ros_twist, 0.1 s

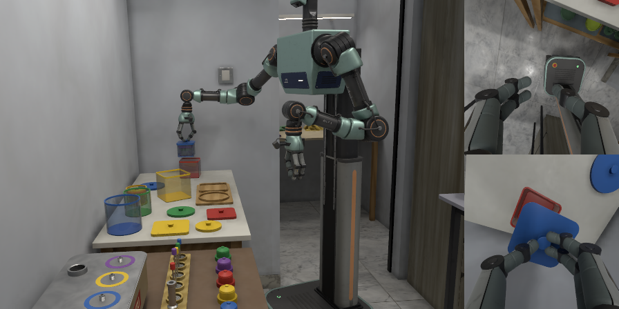R 469 -602 1005, 7 1 -100, 99 13 7, 9, tips 0 -13 143, 12 15 146, -12 12 145. L 262 256 972, 0 0 -100, 0 -100 0, 31, tips 0 24 146, 12 -23 147, -12 -23 147. Base. Camera 928 1531 1323, -31 -93 -19, -95 33 -3

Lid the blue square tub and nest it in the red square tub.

right_twist: {linear: {x: 0.013, y: 0.001, z: 0.000}, angular: {x: -0.06, y: 0.05, z: -0.13}}
right_gripper: {position: 0.000}
right_thumb: {thumb_x: 0.000, thumb_y: 0.000, thumb_z: 0.000}
right_index: {index_x: 0.000, index_y: 0.000, index_z: 0.000}
right_middle: {middle_x: 0.000, middle_y: 0.000, middle_z: 0.000}
left_twist: {linear: {x: 0.000, y: 0.000, z: 0.000}, angular: {x: 0.00, y: 0.00, z: 0.00}}
left_gripper: {position: 0.031}
left_thumb: {thumb_x: 0.000, thumb_y: 0.000, thumb_z: 0.000}
left_index: {index_x: 0.000, index_y: 0.000, index_z: 0.000}
left_middle: {middle_x: 0.000, middle_y: 0.000, middle_z: 0.000}
cmd_vel: {linear: {x: 0.000, y: 0.000}, angular: {z: 0.00}}
